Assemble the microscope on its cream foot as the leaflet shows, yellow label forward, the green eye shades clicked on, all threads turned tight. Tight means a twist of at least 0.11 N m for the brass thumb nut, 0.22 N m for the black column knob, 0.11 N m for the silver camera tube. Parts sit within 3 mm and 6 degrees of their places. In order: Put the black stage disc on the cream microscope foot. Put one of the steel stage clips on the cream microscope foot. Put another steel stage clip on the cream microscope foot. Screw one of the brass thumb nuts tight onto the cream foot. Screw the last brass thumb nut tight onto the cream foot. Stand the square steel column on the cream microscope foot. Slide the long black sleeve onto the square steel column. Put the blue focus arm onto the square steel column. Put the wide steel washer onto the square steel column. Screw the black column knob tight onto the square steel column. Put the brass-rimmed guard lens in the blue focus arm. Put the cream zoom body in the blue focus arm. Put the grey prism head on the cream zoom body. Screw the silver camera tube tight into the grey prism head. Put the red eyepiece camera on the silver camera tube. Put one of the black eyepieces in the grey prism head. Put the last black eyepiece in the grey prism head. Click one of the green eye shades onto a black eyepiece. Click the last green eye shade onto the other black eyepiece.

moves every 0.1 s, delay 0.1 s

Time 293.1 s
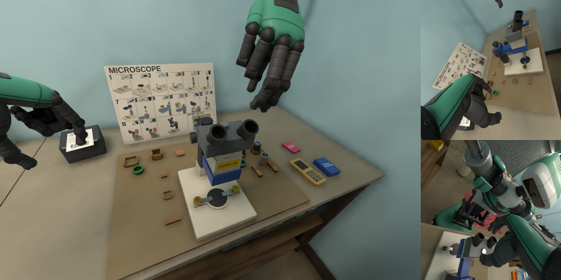C538 R523527314479598502491500400054t515510625i524579625m507580626r490540566l479539559e589502287 L442547298498600500442499418035t515487624i515420626m506456574r490460566l479461559e377525216 E486526

R531520514493532498500t500501500
R530525516494532497500t501512498i499489499m500490498r500501498l500501499
R530530521494532497500t500503500i500498500m500498500r500501500l500500501
R529534524495532497500t501510498i500496499m500496499l500500499
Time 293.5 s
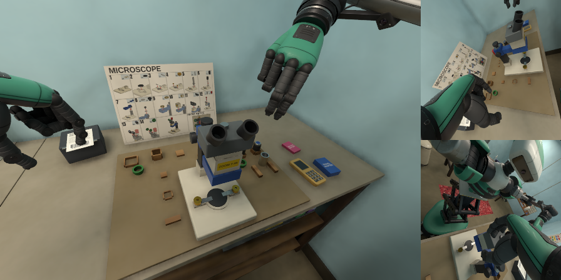C538 R536536321483599502447492416036t515520624i523571625m507572625r490540565l479539559e603510281 L442547298498600501442499418035t515487624i515420626m506456574r490460566l479461559e377525217 E486526

R528538528495532497500t500497500i501504500m500503500l500500501
R526542531496531496500m500503500r500500501
R523546534497528495500m500503501
R520548535498524495500
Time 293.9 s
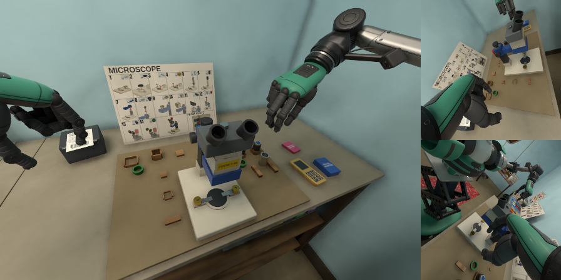C538 R548553334489599500414490449040t515520624i524574625m507574625r490541566l479539560e611519277 L442547298498600500442499418035t515487624i515420626m506456574r490460566l479461559e377525217 E486526

R516549536499520495500
R512551536500516495500
R508551532500511496500e488515518 Le500500502
R504548525501507496500e487515517
